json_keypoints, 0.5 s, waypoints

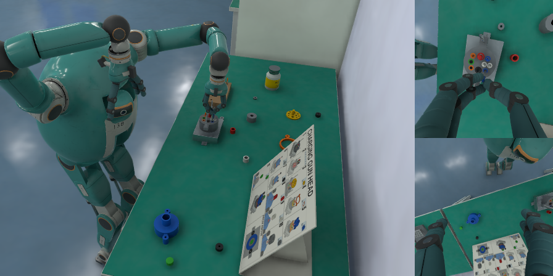R 322 -187 395, 0 0 -100, 0 100 0, 126, tips 0 -75 146, 12 74 147, -12 74 147. L 417 229 141, -9 2 -100, 92 39 -7, 0, tips 0 7 145, 12 -8 147, -12 -3 146. Base. Camera 968 -936 1067, -34 69 -64, 89 46 3
{"right": {"points": [321.4, -186.8, 515.2, 322.0, -259.9, 395.2, 321.9, -113.8, 395.1], "thumb": [0.0, -74.9, 145.6], "index": [11.5, 73.6, 146.7], "middle": [-11.5, 73.6, 146.7]}, "left": {"points": [427.9, 226.3, 260.8, 426.5, 233.1, 140.6, 408.2, 225.3, 142.0], "thumb": [0.0, 6.6, 145.3], "index": [11.5, -8.3, 146.6], "middle": [-11.5, -3.2, 146.0]}, "base": [0.0, 0.0, 0.000]}

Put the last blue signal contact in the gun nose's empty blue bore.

{"right": {"points": [321.9, -187.2, 515.1, 322.0, -260.2, 395.1, 322.0, -114.1, 395.1]}, "left": {"points": [429.2, 222.9, 256.8, 426.9, 232.5, 136.8, 408.6, 224.7, 138.2], "thumb": [0.0, 2.4, 143.6], "index": [11.5, -3.4, 144.6], "middle": [-11.5, -1.4, 145.3]}, "base": [-0.1, 0.3, 0.000]}
